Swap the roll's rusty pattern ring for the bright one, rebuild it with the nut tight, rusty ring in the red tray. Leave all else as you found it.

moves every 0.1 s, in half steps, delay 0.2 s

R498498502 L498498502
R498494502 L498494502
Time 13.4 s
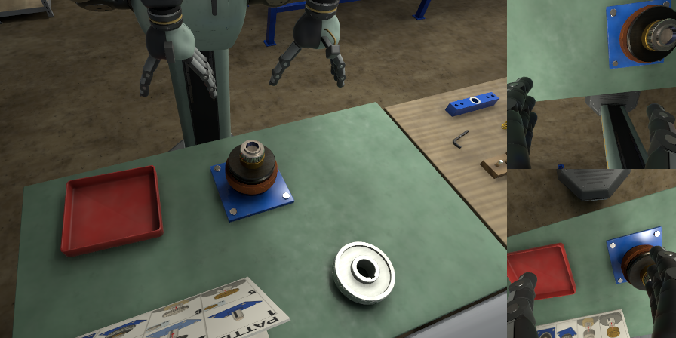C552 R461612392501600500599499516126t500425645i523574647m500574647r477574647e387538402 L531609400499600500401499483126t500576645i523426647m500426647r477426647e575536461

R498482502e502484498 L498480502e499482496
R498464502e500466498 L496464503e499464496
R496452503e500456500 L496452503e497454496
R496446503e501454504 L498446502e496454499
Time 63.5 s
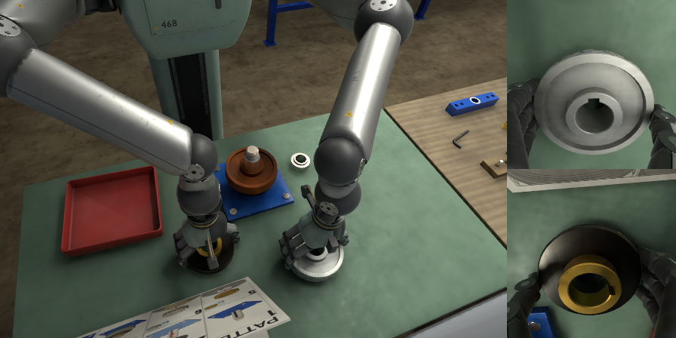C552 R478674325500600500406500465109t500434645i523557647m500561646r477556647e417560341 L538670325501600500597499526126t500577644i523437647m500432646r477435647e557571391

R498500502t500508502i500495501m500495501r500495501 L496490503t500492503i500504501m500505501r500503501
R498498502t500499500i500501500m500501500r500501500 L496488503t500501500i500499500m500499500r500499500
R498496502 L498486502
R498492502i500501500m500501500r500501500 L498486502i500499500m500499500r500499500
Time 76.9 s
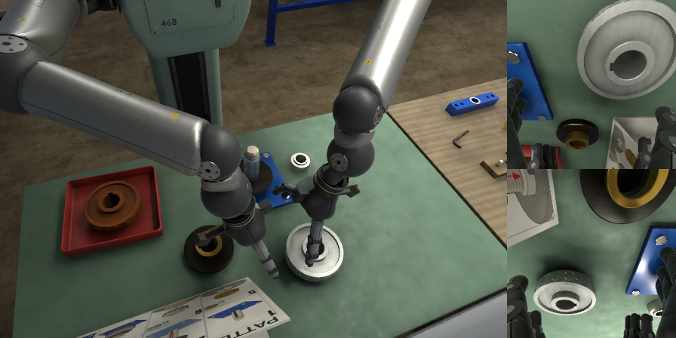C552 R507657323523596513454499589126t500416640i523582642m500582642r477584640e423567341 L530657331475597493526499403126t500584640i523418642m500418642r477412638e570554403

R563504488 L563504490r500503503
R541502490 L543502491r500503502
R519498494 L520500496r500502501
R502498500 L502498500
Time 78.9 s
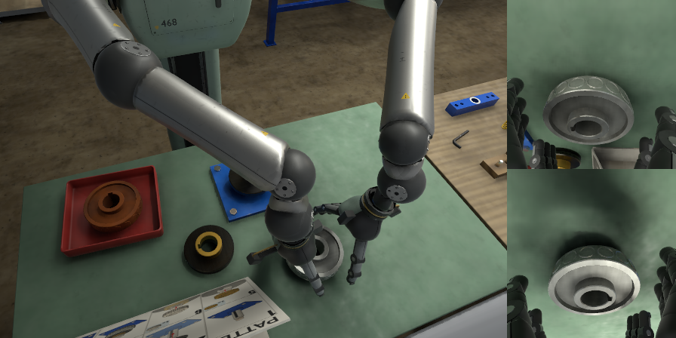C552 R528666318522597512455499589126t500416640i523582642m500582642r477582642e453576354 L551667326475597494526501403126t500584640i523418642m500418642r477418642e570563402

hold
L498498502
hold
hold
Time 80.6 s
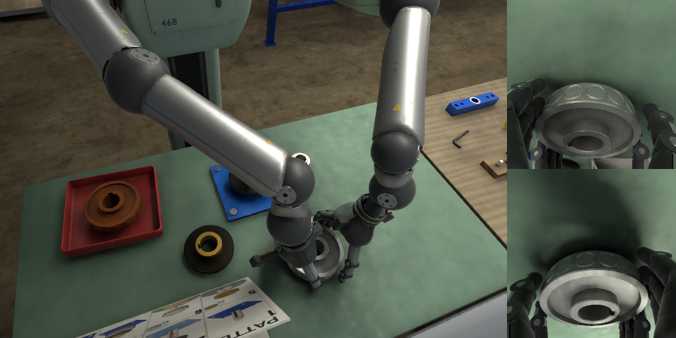C552 R530671319523597512455500589112t500432645i523557647m500562646r477572646e454579355 L549671326475597494526500403114t500570645i523442647m500439646r477429646e569566400

Rt500501500i500489500 Lt500491500i500511500
Rt500495500i500489500 Lt500493500i500512500m500499500
Ri500488500 Lt500506500i500512500
Rt500506502i500499500m500497501r500496502 Li500512500
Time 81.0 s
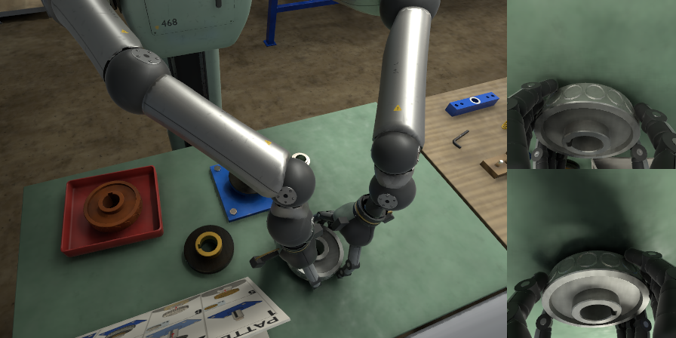C552 R530671318523597512455500589108t500439644i523545646m500565647r477573646e455579355 L549671326475597494526500403106t500560645i523455647m500436647r477428646e569566400

Rt500520502i500493500m500490502r500490503 Lt500491501i500502499m500505501r500507502
Rt500532501i500488499m500484502r500484504 Lt500476501i500508499m500512502r500513504
Rt500532500i500484498m500484502r500482504 Lt500465499i500512497m500517502r500518504
R499498506t500532499i500484498m500482502r500480504 L494498499t500470499i500514498m500515502r500519505
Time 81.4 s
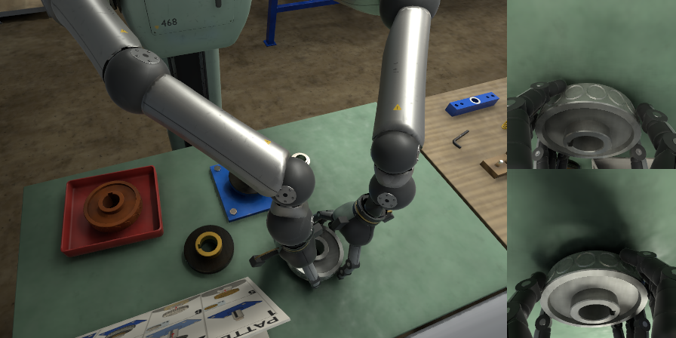C552 R530671319523597511455500589106t500439646i523541647m500563647r477571647e454579355 L549671326475597494526500403109t500563646i523463647m500436647r477429647e569566400

R504498507r500480504 L487496498t500470498i500514497m500518501r500523504
R508498509 L481496498i500512498m500519501r500525503
R513498512 L477496496t500471497r500526503
R513492512 L476490494t500470497r500524503
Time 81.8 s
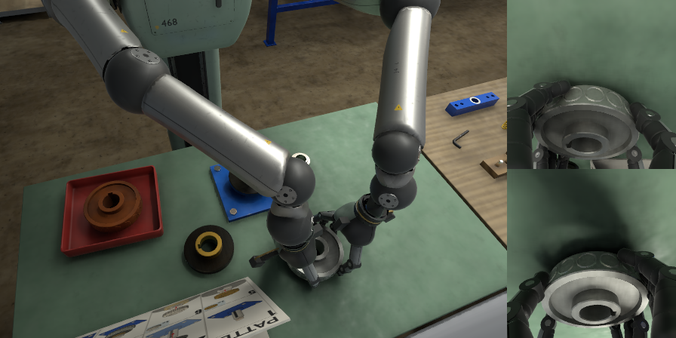C552 R530671318523597511455500589103t500441646i523538647m500562647r477570647e455579355 L550671326476597493527500404097t500555646i523468646m500440647r477430647e569566400

R513478512t500532499i500486498r500481504 L476476493t500469497m500517501r500520503
R513458514 L475456495
R509434516 L473432497
R505412526 L467412507
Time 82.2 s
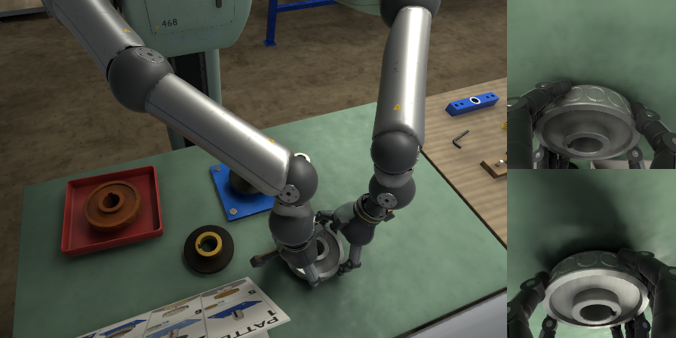C552 R530670318521597511455500589103t500441646i523539647m500562647r477570647e455578355 L550670326477597494527501404097t500555646i523469646m500441647r477432646e570564401

R497402535 L460402516
R490402543 L454400525
R482406553 L446406535
R474416564 L438416547
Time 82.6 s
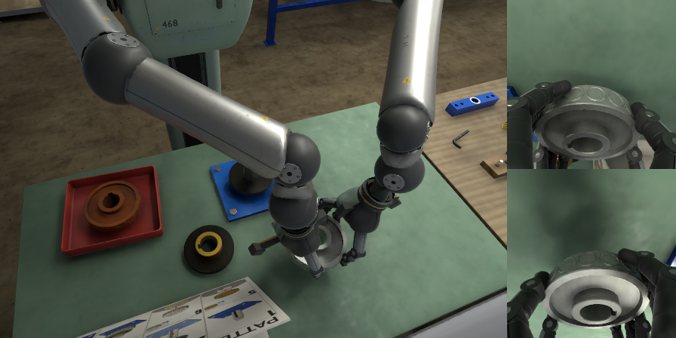C552 R528657320522597511455500589103t500441646i523539647m500562647r477570647e448569351 L548657328477597494527500404097t500555646i523469646m500441647r477431646e572557404

R468424574 L432426556
R463434579e438466484 L429434563
R461442581501498496500e443458491 L426442568
R459450583e448464494 L426452570
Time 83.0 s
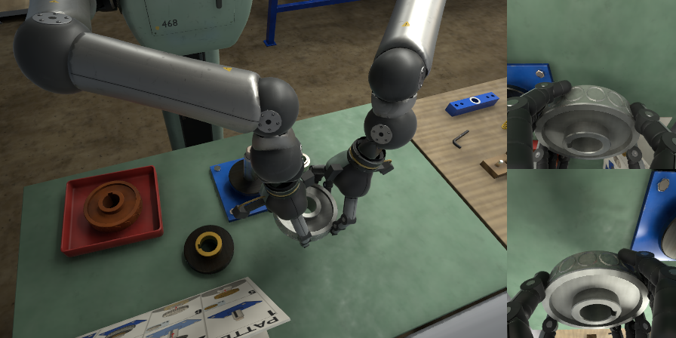C552 R520642331522597511455500589103t500441646i523539647m500562647r477570647e433560345 L540642339477597494527500404096t500555646i523469646m500441647r477431646e577548414

R456456584e448478494 L424458570
R456462584e450488494 L424462570
R457466582 L426466570
R460468575 L431470565
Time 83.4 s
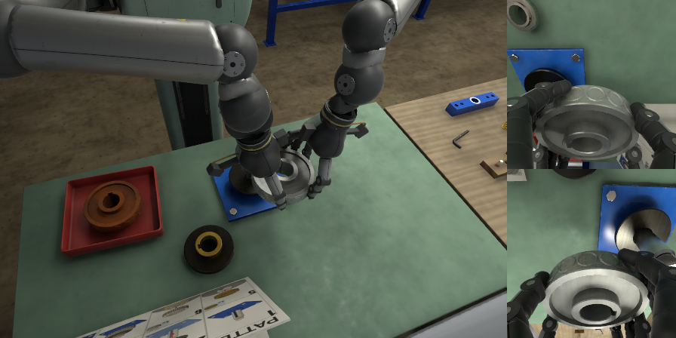C552 R508634347522597510455500589102t500442646i523539647m500562647r477570647e419554342 L528634355477597494527500404096t500555646i523468646m500441647r477431646e582544422

R468474567e470476504 L438476557
R478478553e479468508 L449480543498502502500
R486480542e485480505 L457482531
R495482527 L467484517
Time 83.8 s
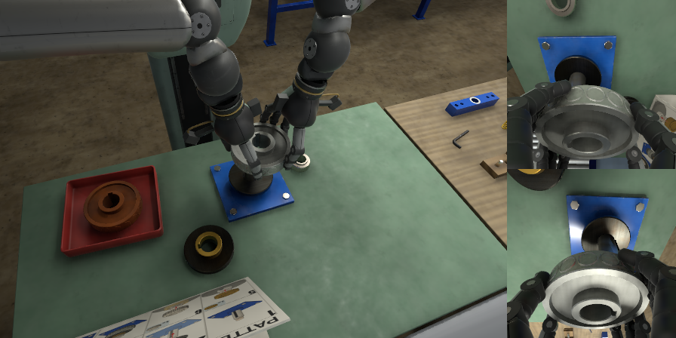C552 R497630362522597511455500589102t500442646i523539647m500562647r477570647e409551342 L516630370477597494527500404096t500555645i523469646m500441647r477431646e584542426

R505484515
hold
L485488497
hold
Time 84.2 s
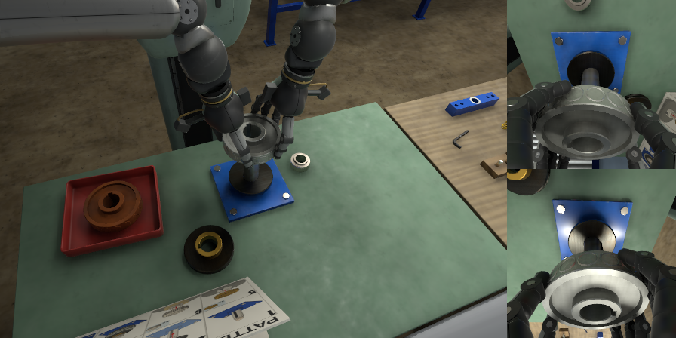C552 R493629367522597511455500589102t500442646i523538647m500562647r477570647e406549343 L512629374477597494527501404096t500555645i523469646m500441647r477431646e584541426

R514490509 L485494499
R516502511501500496500 L487504498496504503500
R518512511501502496500 L489514498
R518516509 L489518496
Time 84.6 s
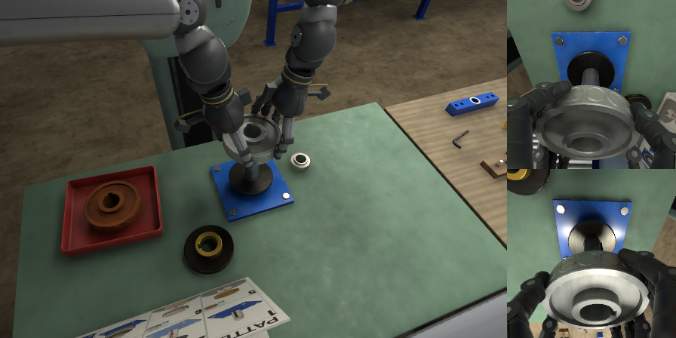C552 R493630367521597511455500589102t500442646i523538647m500562647r477570647e406549343 L512630375477597494527501404096t500555645i523469646m500441647r477431646e584542426

R516514507 L487518496
R513514506 L483516495e495508487
R512514508 L483516495e495506487
R512514508 L483516495
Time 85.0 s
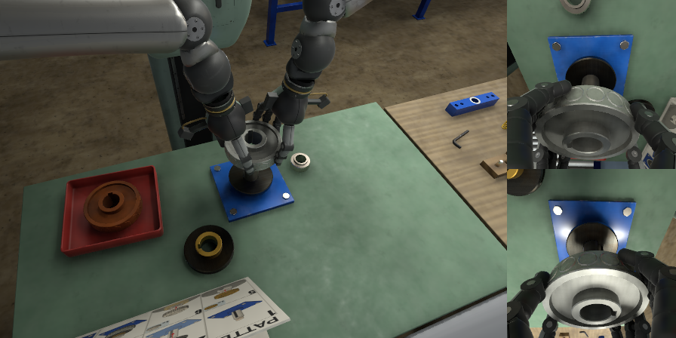C552 R494636368521597511456500590102t500442646i523538647m500562647r477570647e408552342 L513636375477597494526501403096t500555645i523469646m500441647r477431646e585545425

R514514507 L483514497
R516516509 L485516497499502504500
R516506509 L485508497
R514496509 L485498499
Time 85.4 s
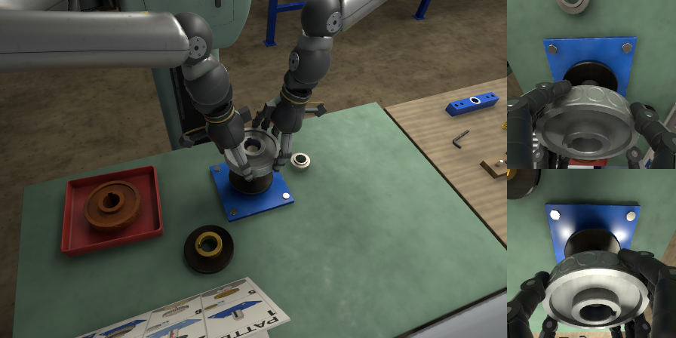C552 R493642368521597511456500590102t500442646i523538647m500562647r477570647e409556341 L513642375477597494526500403096t500555645i523469646m500441647r477431646e584548423

L484490499496502503500
hold
hold
R516498509 L485500497
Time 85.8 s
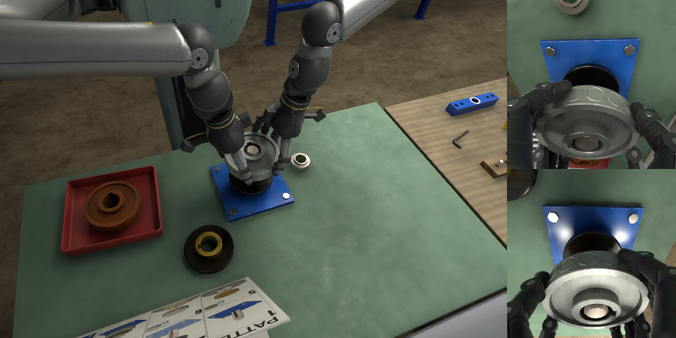C552 R493645368521597511456500590102t500442646i523538647m500562647r477570647e409558340 L513645375476597494526501403096t500555645i523469646m500441647r477431646e585549423

R516514509 L485516497
R516528509 L485530497
R516536509 L485536497
R516530509 L483530497
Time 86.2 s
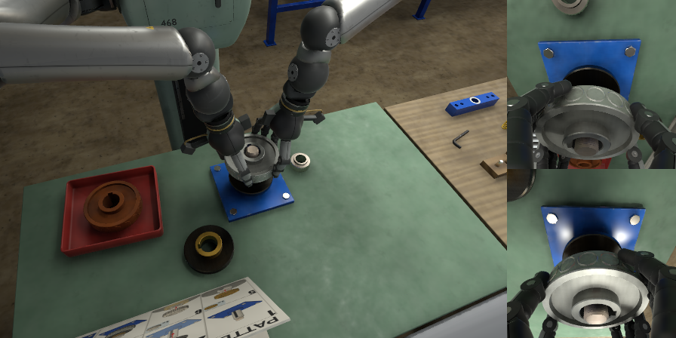C552 R493648368521597510456500590102t500442646i523538647m500562647r477570647e410560340 L513648375477597494526501403096t500555645i523469646m500441647r477431646e585551422

R516520509 L483520497
R516514509 L483514497e494506489
R516510511e506508501 L483510497e494504489
R516500509 L483500497
